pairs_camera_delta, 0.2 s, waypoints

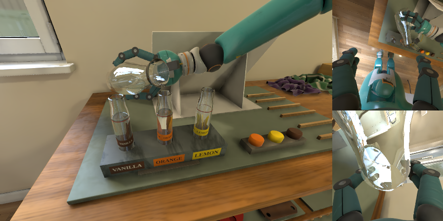R -105 -83 346, -97 25 -6, -22 -93 -30, 70, tips 0 -47 145, 12 39 146, -12 41 147. L -131 -239 107, 0 85 52, 89 -23 39, 126, tips 0 75 145, 12 -74 147, -12 -74 147. Base. Head -27 31. Camera 279, 0 -86 -52

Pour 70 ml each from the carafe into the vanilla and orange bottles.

R: position x=+7 y=-5 z=-4 rotation rx=+0.0 ry=+0.0 rz=-0.1 grip=-15 thumb thumb_x=+0 thumb_y=+32 thumb_z=-6 index index_x=+0 index_y=-23 index_z=-4 middle middle_x=+0 middle_y=-25 middle_z=-4 | L: position x=+0 y=+0 z=+0
